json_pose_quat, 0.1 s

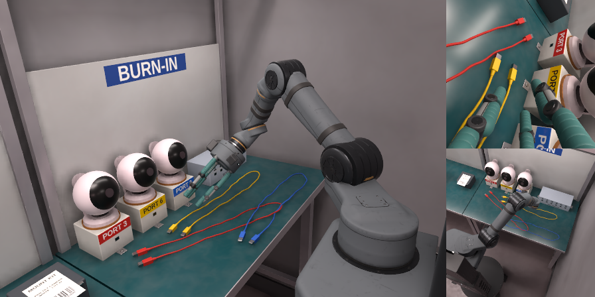R 598 -97 84, 34 72 -60, -1 64 77, 44. Base. Camera -14 594 593, 54 -76 -36, -83 -56 -5
{"arm": {"position": [0.598, -0.097, 0.084], "rotation": [0.160, 0.071, 0.892, 0.417], "gripper": 0.044}, "base": [0.000, 0.000, 0.000]}

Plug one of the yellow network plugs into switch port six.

{"arm": {"position": [0.603, -0.081, 0.070], "rotation": [0.097, 0.063, 0.882, 0.457]}}
